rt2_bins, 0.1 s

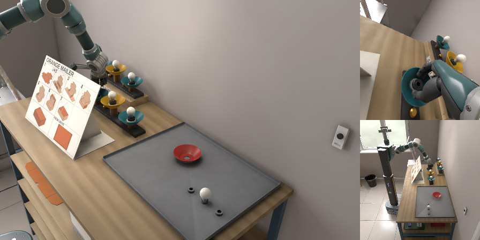R 183 -625 76, 0 1 -100, 98 -21 -1, 40, tips 15 19 125, 24 73 125, 6 73 125, -10 40 63, -21 39 57. Base. Camera -1244 -321 787, 76 -40 -52, -45 -89 3

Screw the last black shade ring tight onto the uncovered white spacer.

0 128 128 128 127 128 135 151 128 128 128 128 128 128 128 128 128 128 128 128 128 128 129 128 128 128
